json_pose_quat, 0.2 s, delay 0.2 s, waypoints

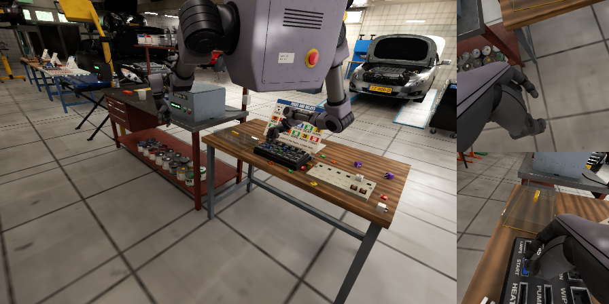R 405 -335 90, -10 40 -91, 99 11 -6, 0, tips 15 39 123, 21 53 124, 5 44 73, -11 40 65, -27 38 59. L 598 259 217, -46 34 -82, -51 65 56, 24, tips 15 -20 124, 23 -73 125, 5 -44 74, -11 -40 66, -27 -38 59. Base. Camera -567 431 631, 80 -40 -46, -43 -90 4
{"right": {"position": [0.405, -0.335, 0.090], "rotation": [0.173, -0.655, -0.726, -0.118], "gripper": 0.000, "thumb": [0.015, 0.039, 0.123], "index": [0.021, 0.053, 0.124], "middle": [0.005, 0.044, 0.073], "ring": [-0.011, 0.040, 0.065], "little": [-0.027, 0.038, 0.059]}, "left": {"position": [0.598, 0.259, 0.217], "rotation": [0.165, 0.334, -0.893, -0.254], "gripper": 0.024, "thumb": [0.015, -0.020, 0.124], "index": [0.023, -0.073, 0.125], "middle": [0.005, -0.044, 0.074], "ring": [-0.011, -0.040, 0.066], "little": [-0.027, -0.038, 0.059]}, "base": [0.000, 0.000, 0.000]}

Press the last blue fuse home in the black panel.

{"right": {"position": [0.406, -0.335, 0.089], "rotation": [0.153, -0.668, -0.721, -0.105], "thumb": [0.015, 0.036, 0.124], "index": [0.022, 0.057, 0.125], "middle": [0.005, 0.044, 0.074], "ring": [-0.011, 0.040, 0.066], "little": [-0.027, 0.038, 0.060]}, "left": {"thumb": [0.015, -0.019, 0.124], "middle": [0.005, -0.043, 0.074], "little": [-0.027, -0.038, 0.060]}}
